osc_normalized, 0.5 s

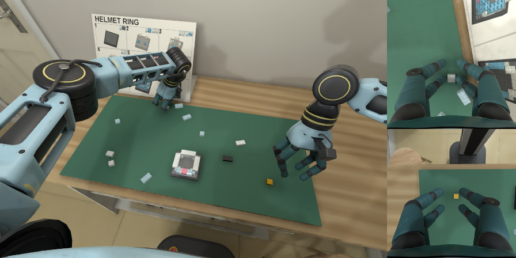R 353 -204 931, -37 1 -93, 1 100 1, 27, tips 19 -22 131, 19 21 131, -19 22 131, -19 -22 131. L 613 226 835, 8 37 -93, 98 -22 0, 17, tips 19 17 131, 19 -17 131, -19 -18 131, -19 17 131. Base. Head 10 53. Camera 127 12 1354, 58 10 -80, 17 -98 0

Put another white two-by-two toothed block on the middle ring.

[0.000, 0.000, 0.000, 0.000, 0.000, 0.000, 0.52, 0.000, 0.000, 0.000, 0.000, 0.000, 0.000, 0.000, 0.000, 0.000, 0.000, 0.000, 0.000, 0.002, 0.001, -0.012, 0.000, 0.000, 0.000, 1.00, 0.000, -0.049, 0.000, 0.000, 0.045, 0.000, 0.000, -0.002, 0.002, 0.000, -0.010, 0.001, 0.000, 0.000, 0.000, 0.000, 0.000]
